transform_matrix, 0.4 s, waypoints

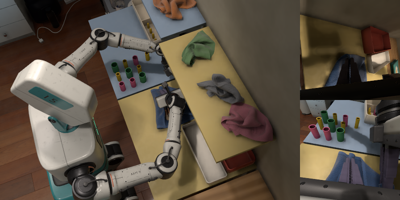R 497 189 52, -3 70 -72, 100 4 0, 4. L 610 146 49, 23 -67 -70, 1 -72 69, 4. Base. Camera 267 -600 1515, 9 46 -88, 93 -35 -9
right matrix: -0.026 0.999 -0.026 0.497 0.718 0.037 0.695 0.189 0.696 -0.001 -0.718 0.052; gripper: 0.004
left matrix: 0.974 0.010 0.226 0.610 0.164 -0.721 -0.673 0.146 0.156 0.693 -0.704 0.049; gripper: 0.004
base: 0.000 0.000 0.000

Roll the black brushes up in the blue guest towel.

right matrix: -0.027 0.999 -0.025 0.506 0.719 0.037 0.694 0.187 0.695 0.001 -0.719 0.048; gripper: 0.024
left matrix: 0.974 0.010 0.226 0.610 0.164 -0.719 -0.675 0.146 0.156 0.695 -0.702 0.049; gripper: 0.000
